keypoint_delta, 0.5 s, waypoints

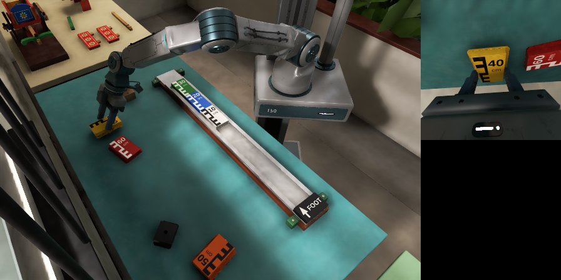R -379 745 738, -41 85 -33, 62 0 -78, 55. Base. Camera 785, 0 75 66, 100 1 0

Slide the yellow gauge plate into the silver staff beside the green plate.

R529435592532499433556499494
